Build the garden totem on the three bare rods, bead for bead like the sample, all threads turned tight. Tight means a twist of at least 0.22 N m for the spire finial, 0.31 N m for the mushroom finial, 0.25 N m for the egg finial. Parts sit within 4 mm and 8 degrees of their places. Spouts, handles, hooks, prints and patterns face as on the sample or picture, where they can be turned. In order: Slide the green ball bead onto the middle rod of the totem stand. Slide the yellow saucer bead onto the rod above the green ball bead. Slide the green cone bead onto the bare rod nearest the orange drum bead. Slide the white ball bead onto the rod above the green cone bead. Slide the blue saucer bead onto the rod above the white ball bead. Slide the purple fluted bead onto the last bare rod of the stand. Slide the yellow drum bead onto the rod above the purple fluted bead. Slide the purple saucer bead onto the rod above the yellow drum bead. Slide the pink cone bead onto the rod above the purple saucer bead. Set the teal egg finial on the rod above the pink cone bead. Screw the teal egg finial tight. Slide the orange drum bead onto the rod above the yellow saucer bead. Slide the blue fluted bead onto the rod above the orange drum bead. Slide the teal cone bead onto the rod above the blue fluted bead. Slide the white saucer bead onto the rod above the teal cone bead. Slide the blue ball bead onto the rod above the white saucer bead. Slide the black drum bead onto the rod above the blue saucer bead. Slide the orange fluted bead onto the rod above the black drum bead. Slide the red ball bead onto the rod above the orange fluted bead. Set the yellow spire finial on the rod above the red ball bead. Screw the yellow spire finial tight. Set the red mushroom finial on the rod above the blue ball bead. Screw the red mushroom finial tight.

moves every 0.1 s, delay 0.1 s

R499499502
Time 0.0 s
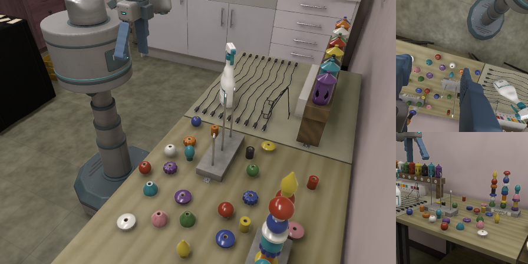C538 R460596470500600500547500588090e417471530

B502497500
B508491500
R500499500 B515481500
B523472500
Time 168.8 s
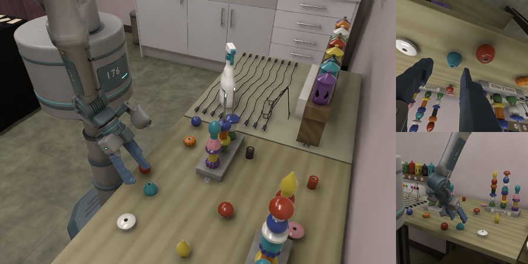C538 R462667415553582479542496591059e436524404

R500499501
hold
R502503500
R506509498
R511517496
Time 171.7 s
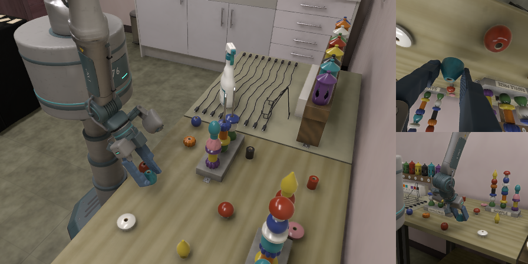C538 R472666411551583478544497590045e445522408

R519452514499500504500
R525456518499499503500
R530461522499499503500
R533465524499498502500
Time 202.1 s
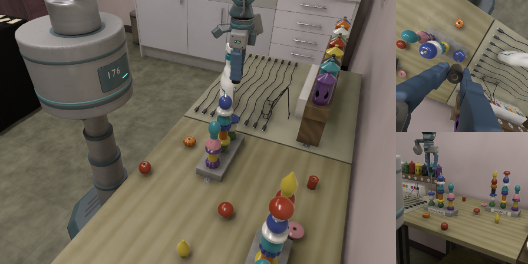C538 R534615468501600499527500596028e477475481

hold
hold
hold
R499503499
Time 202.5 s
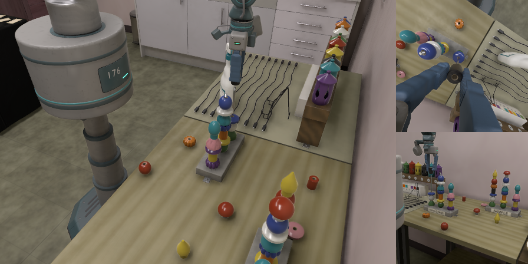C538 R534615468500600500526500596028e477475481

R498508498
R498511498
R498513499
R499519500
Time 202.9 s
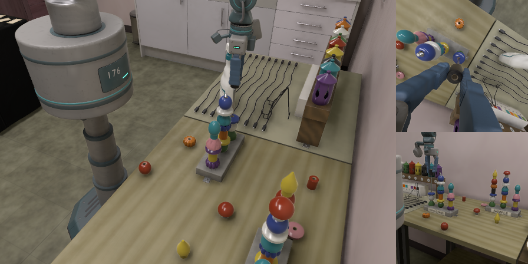C538 R534619468500600500526500596028e479477480

R499527500
R499535499
R499539499
R498538500
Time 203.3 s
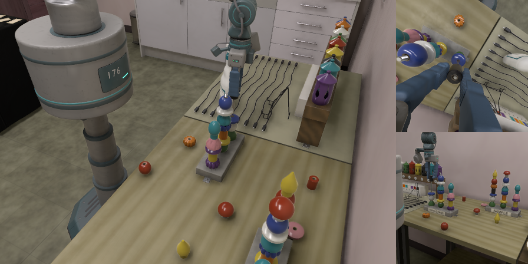C538 R534631468499600500526500596028e485485479

R498532500
R498523499
R498514499500500499510
R498506500500500500508
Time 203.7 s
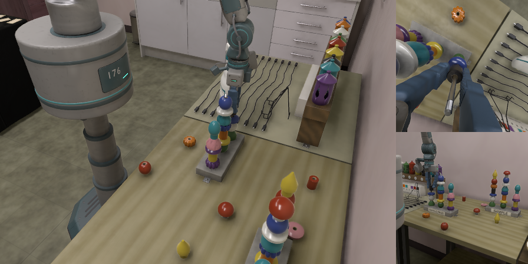C538 R534645468500600500526500596028e491496477

hold
R499498499
R499498499
hold
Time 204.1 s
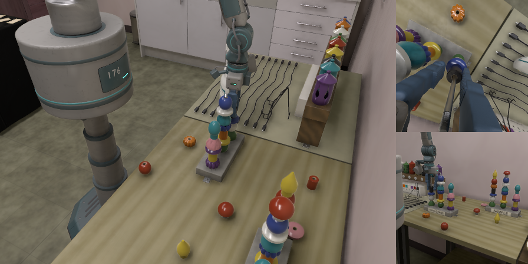C538 R534647468500600500526500596036e492498477

hold
hold
R494494502
R487489504
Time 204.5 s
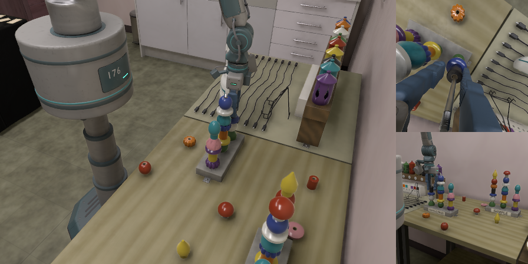C538 R534647468500600500526500596036e492498477

R476484506500500499500
R467485506499499498500
R463493504498496494500
R464504502497493489500
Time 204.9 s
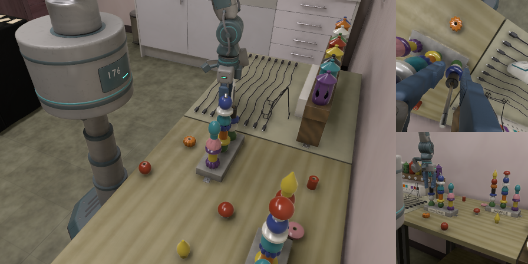C538 R525642470501600499526500597036e488490479

R468511501497493487500
R471513500497493487500
R474514499497494486500
R475513500498495486522
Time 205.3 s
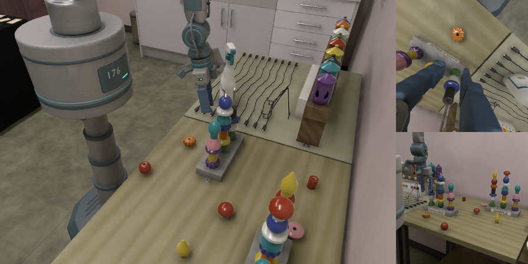C538 R511646471519598496516501599036e487489476

R475513500499496486500
R476514500499497486500
R476515500499498487500
R475516500499500487500
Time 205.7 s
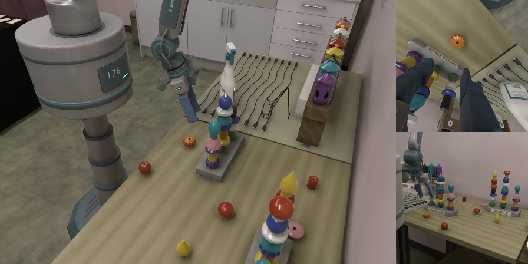C538 R501653471539592495510501600058e491501468

R476519500500502487500
R479521499500502489500
R488520499500501493500
R496516499500501496500
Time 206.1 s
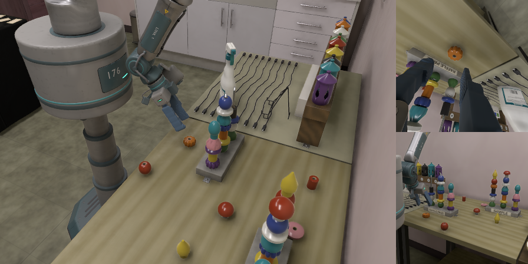C538 R491662471554584494511500599058e494524456

R500509500
hold
hold
hold
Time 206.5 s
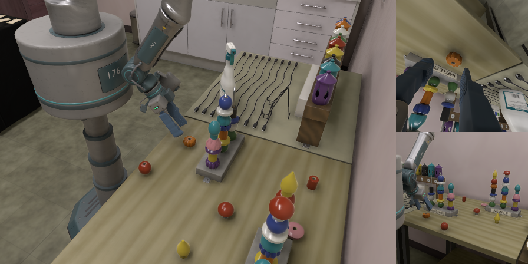C538 R490667470557582494511500599058e495532454

R503506499
R508514499
R514522498
R517526497
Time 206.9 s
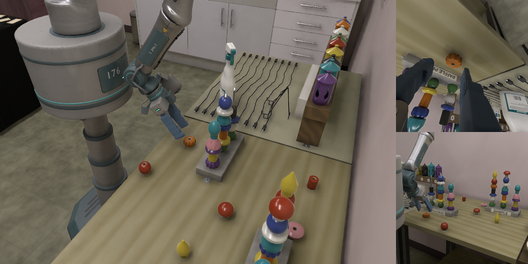C538 R492670470557582494511500599058e495534455

R515523496
R510515496
R504507498
hold
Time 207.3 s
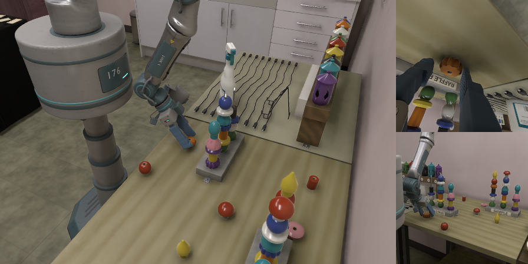C538 R498680468557582494511500599058e496541456

hold
R499499500499500500460
R499499500499500500460
R499499500500500500460
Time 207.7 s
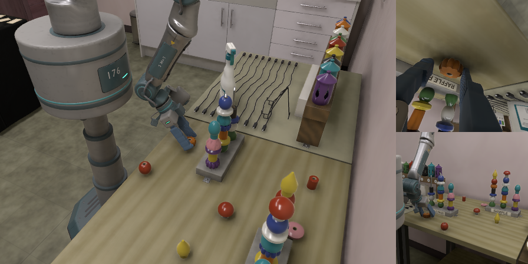C538 R499680468557582493511500599058e496541457

R499498500500500500460
R499499500500500500490
R499499500500500500490
R499499500500500500490
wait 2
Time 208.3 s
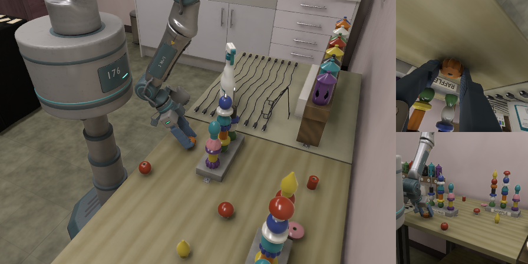C538 R499680468557582493511500599046e496541457

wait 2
R499490500
R499480500
R500467500500501501500
R500456500499501503500
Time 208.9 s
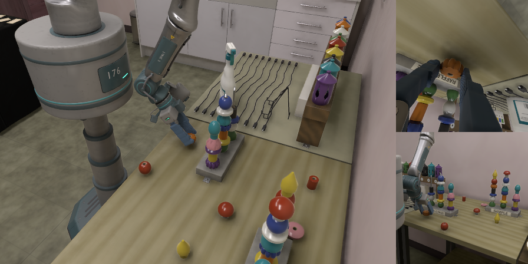C538 R499675468556582493511500599046e496537457

R501449500498502504500
R503446501498502504500
R508446501498503504500
R512447500498503503500
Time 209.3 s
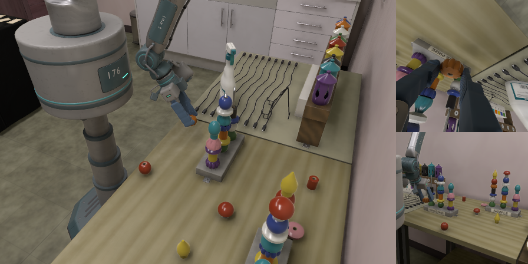C538 R500653468551585490514503599046e494512463

R519449500498504501500
R526452500498504499500
R533456500499505498500
R538459501500505497500
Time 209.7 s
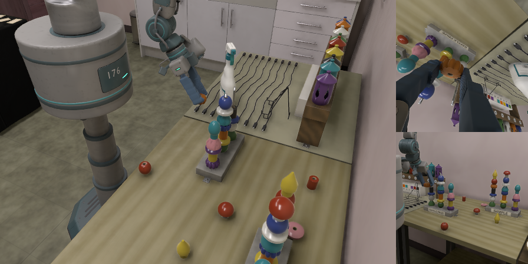C538 R510632468550585485520506598046e483485475

R541463501501505496500
R542467501502505495500
R541474501502504495500
R536482501502503496500
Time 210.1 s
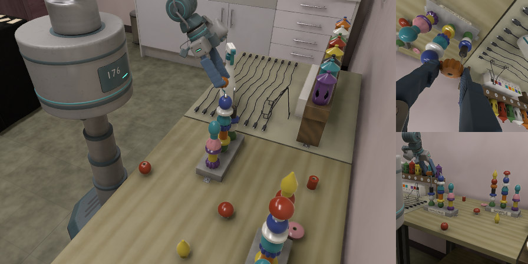C538 R528617469553583482528502596046e474471483

R524495501
R512505500
R504506500
R500501500
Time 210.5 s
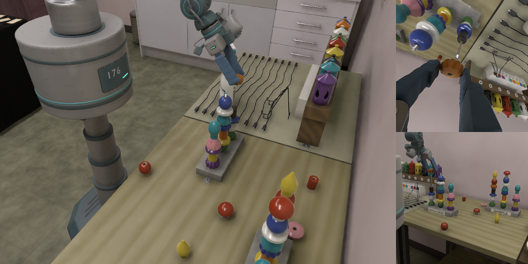C538 R537616469555582483530500595046e475472485

hold
hold
R499498500500501500500
hold
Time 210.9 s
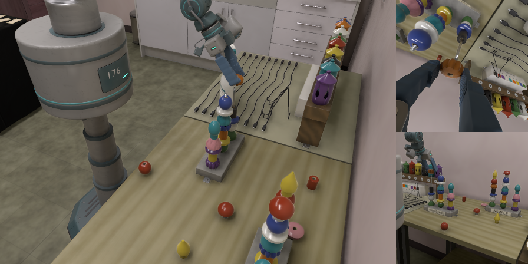C538 R537616469555582483530500595046e475472485

R498501500
R497506501
R497510501
R498512501
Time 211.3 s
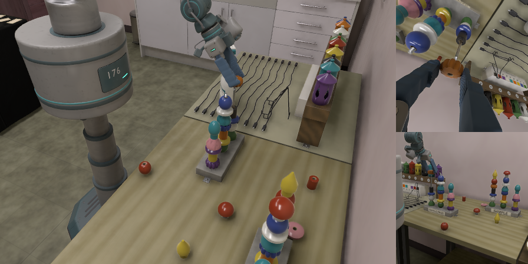C538 R537618469555582482531500595046e476473485

R499515500
R498522500
R498528500
R499531500
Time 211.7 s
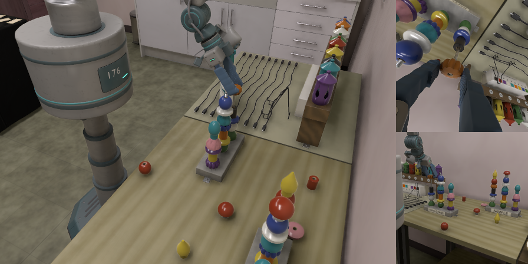C538 R537627470554582482531500595046e482480484

R499528500
R498520500
R498511500500500500510
R498503500500500500508
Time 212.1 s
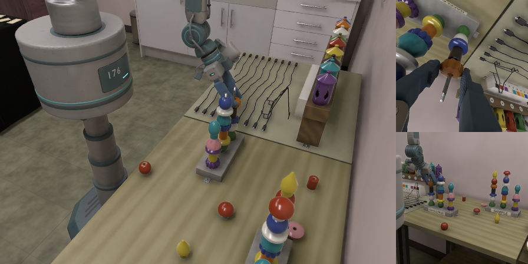C538 R537638470555582482531500595046e489491483

hold
hold
hold
hold
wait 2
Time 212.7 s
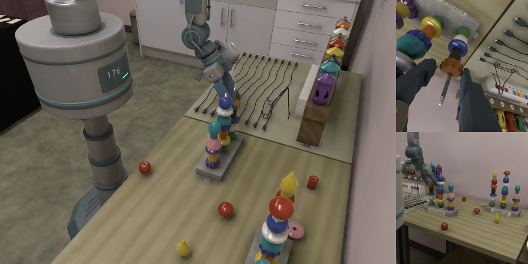C538 R537639470555582482531500595054e490492483

hold
hold
R498499499
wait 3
R493494502
R487488505
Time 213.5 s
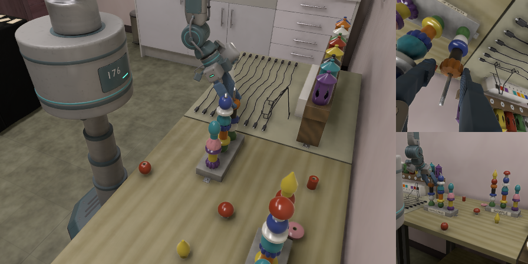C538 R537639470555582482531500595054e490492483

R476481505500499500500
R467479502
R460483492499498502500
R458492481498497503500
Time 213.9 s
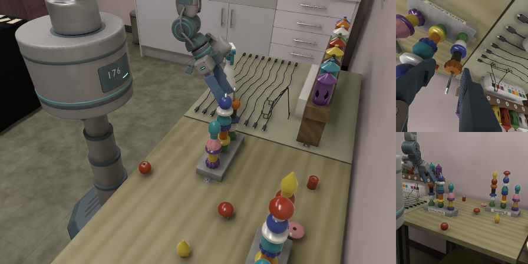C538 R528632471555582483530500595054e485485483

R461504471497498503500
R465513465497499503500
R469518462497499503500
R470518461498499502500
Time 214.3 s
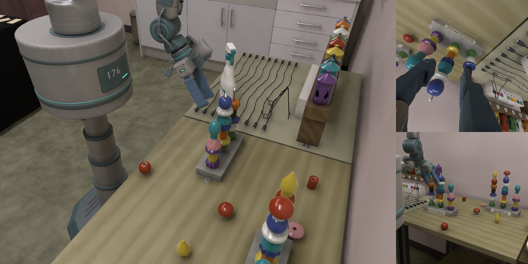C538 R511633460552584481527505596054e482485470

R469518462498499500500
R469518463497499499500
R468518464497500499500
R467518466498501498500
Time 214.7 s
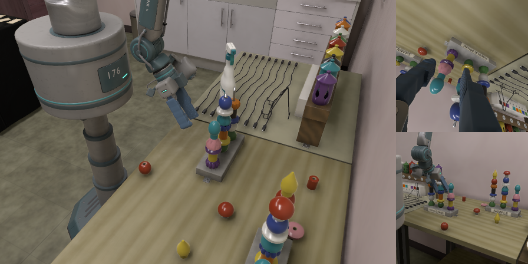C538 R498642443551583479524509597054e477495448

R464519470499501498500
R461519476499502498500
R457518484500503498500
R454518494501503499500
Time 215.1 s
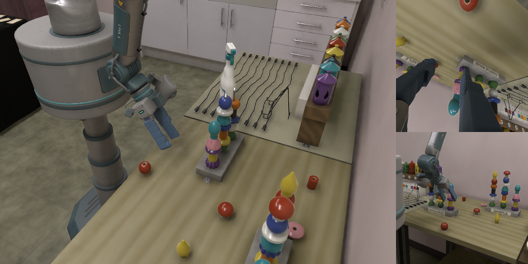C538 R483650430553581477526510596054e464507425

R453516505503504499500
R455515515505504499500
R461516518505505499500
R469518516505505499500
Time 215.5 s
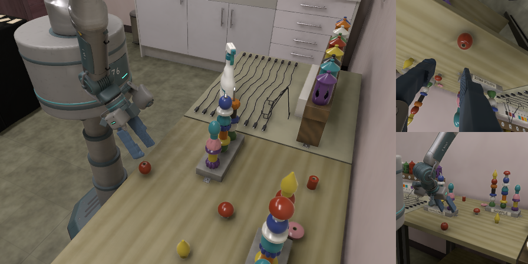C538 R463658431554581478531505595054e444521408

R483517511
R495515505501501500500
R501508502
R500502501
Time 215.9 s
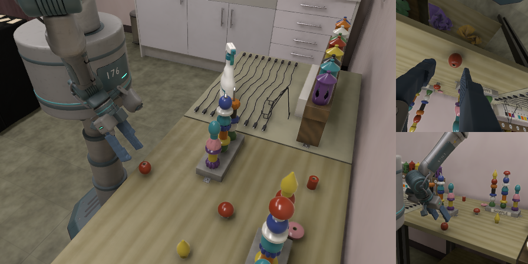C538 R454666435554582479535500594054e434533402

hold
hold
hold
hold
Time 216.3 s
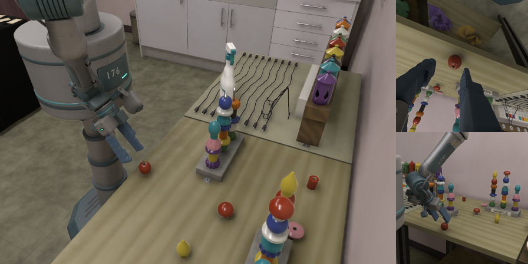C538 R454667435554582480535500594054e434534401

R501499502
R501499502
R501499502
hold
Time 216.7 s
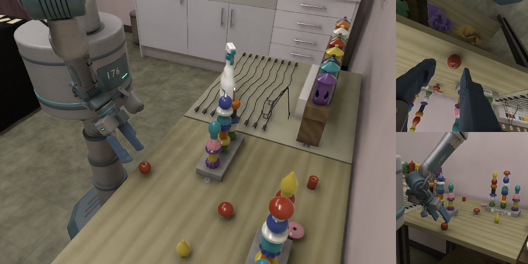C538 R455667435554582480535500594054e435534402

hold
hold
R503506500
R508514498
R513522495
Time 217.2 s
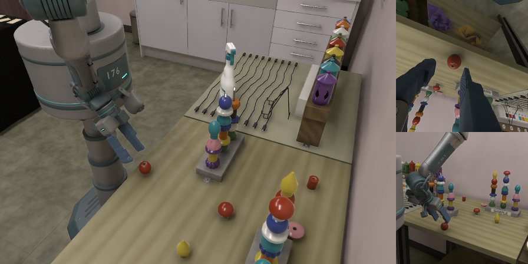C538 R455668435554582480535500594054e436535402

R516526494
R514523494
R509515495
R503507497
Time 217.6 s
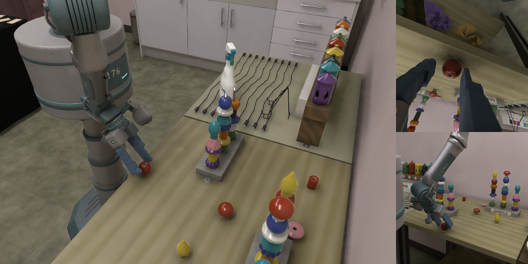C538 R462678432554582480535500594054e444542405

hold
hold
R500498501500500500460
R500499501500500500460
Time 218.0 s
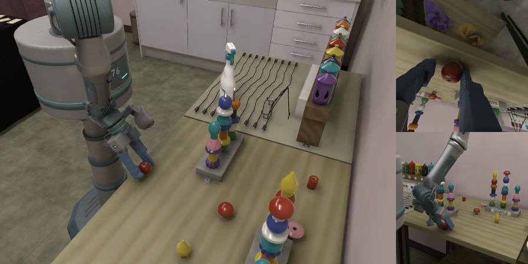C538 R463680431554582480535500594054e445544405

R499499501500500500460
R499499501500500500460
R500499501500500500490
R500499501500500500490
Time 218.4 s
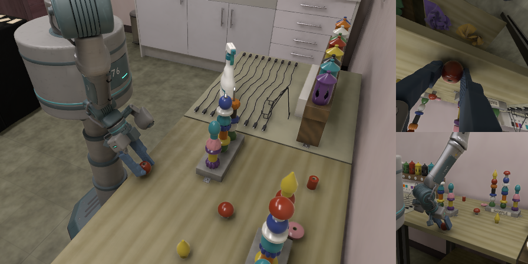C538 R463680431554582480535500594040e445544405

R500499501500500500490
hold
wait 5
R499491502
R500481502
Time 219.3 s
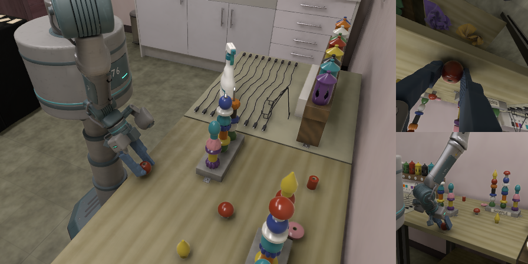C538 R463680431554582480535500594040e445543405

R504470503500499502500
R510462507499497503500
R520460512499495504500
R528462516498493505500
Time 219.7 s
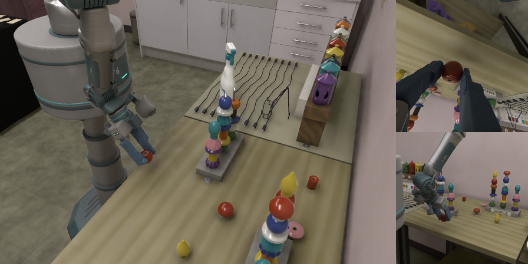C538 R466667433552584481533501594040e449530408

R532463518497492505500
R533464519497493505500
R533464518497495504500
R534464518497497502500
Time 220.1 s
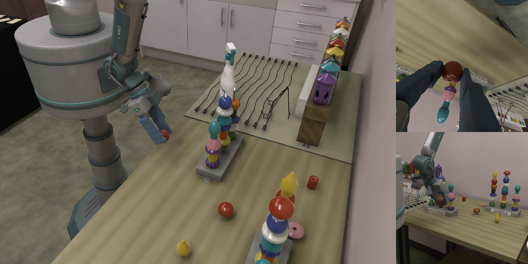C538 R480651440547587483523507597040e468508428

R533464518497498501500
R534464517497499500500
R534464517497501499500
R534464517498503498500
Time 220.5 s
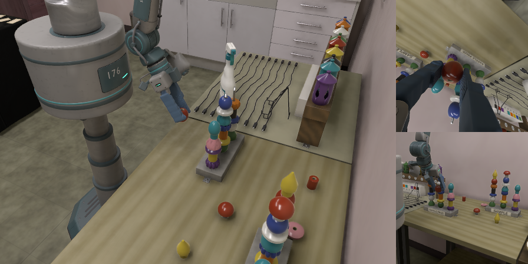C538 R495636448546587480521511597040e475488451

R535465518499504497500
R536466518500504496500
R537467518502504495500
R538470519503505494500
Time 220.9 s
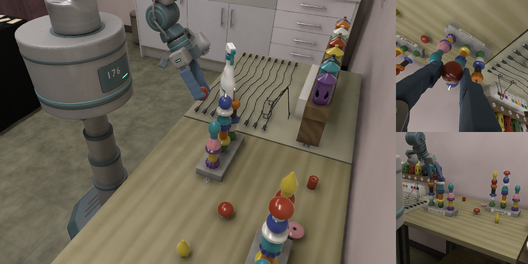C538 R511621456548584476527511596040e473474471

R541474520503505494500
R542480521503504494500
R539491520504503496500
R533501517504502497500
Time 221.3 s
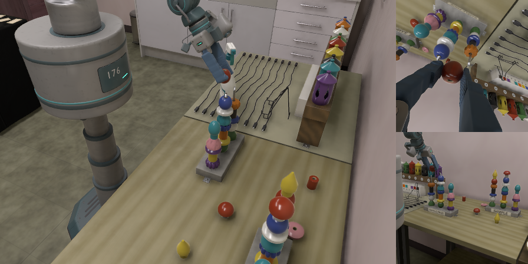C538 R529612464553582477535504594040e470467483

R521510511503501499500
R509513505
R501508501
hold
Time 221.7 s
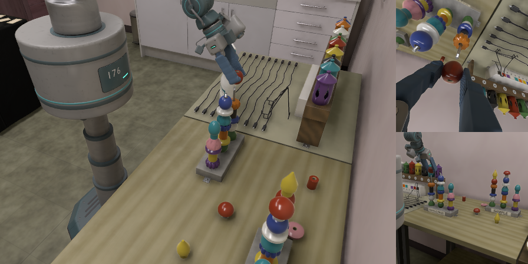C538 R538616469553582479536500593040e475472486

hold
hold
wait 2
R498499499
R497499498
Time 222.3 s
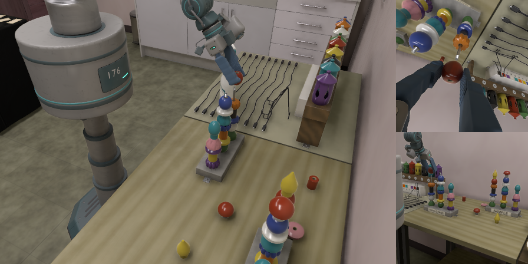C538 R538616469554582479536500593040e476473486

hold
hold
hold
R498503501
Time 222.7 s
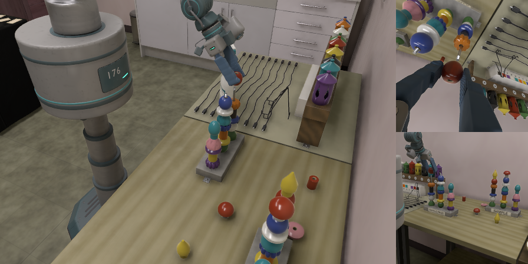C538 R537616468554582479536500593040e476473486

R498508501
R498512501
R499514500
R498520500
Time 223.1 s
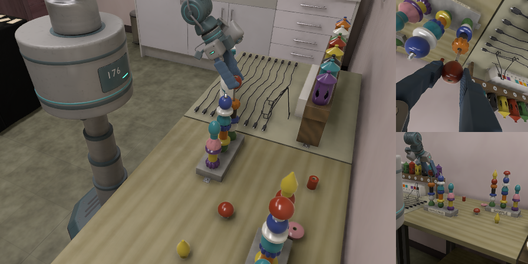C538 R537621469553582479536500593040e478475486

R499524499
R498522499
R498516500500501500510
R498507500500500500508
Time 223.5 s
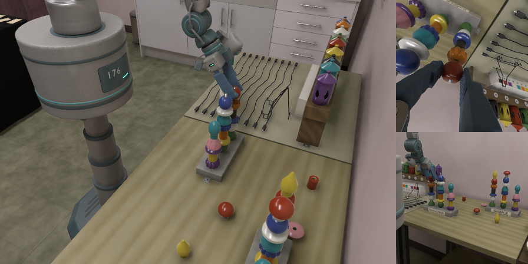C538 R537631468553582479536500593040e485484485

R498501500
hold
hold
hold
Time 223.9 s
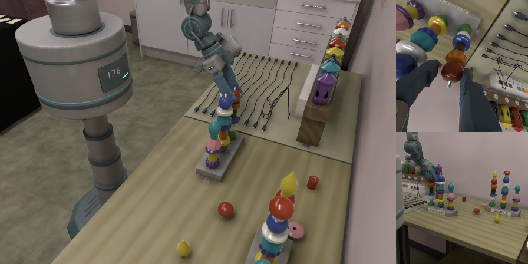C538 R537632469553582479536500593048e486486484

hold
hold
R494494502
R487488505
R475480506500500501500
